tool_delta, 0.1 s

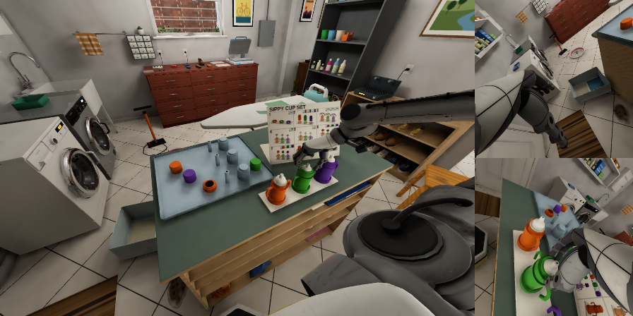R 287 443 472, -1 100 0, -97 -1 23, 44, tips 14 20 134, 26 80 135, 7 81 133, -11 44 64. L -636 328 11, 0 100 0, 46 0 -89, 104, tips 9 10 133, 25 -112 135, 6 -113 135, -11 -113 131. Base. Head -27 40. Camera 578, 0 64 77, 100 0 0

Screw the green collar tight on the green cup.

R501498511501499535485t501512499i500497500m500499502r500501497 L501499500500500500500 B500500500
